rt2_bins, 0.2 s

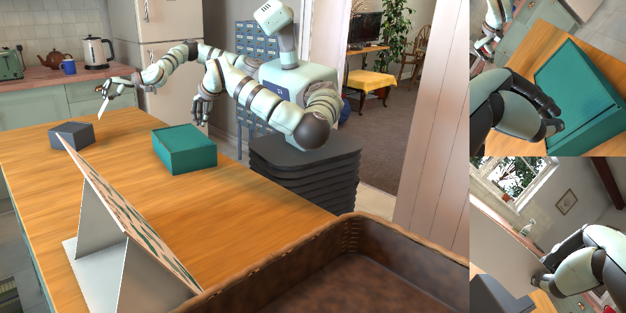R 707 -257 181, 67 -4 -74, 72 -19 66, 0, tips 14 33 104, 17 42 105, 4 41 105. L 477 130 167, 8 -6 -100, -19 98 -7, 3, tips 13 -32 104, 18 -47 105, 3 -47 106. Base. Camera 825 1113 522, -39 -82 -41, -90 43 -1

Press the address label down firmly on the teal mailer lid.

0 118 145 130 130 133 154 255 128 128 128 128 128 128 128 128 128 128 128 128 128 128 128 248 128 128 128 128 128 128 128 128 128 128 128 128
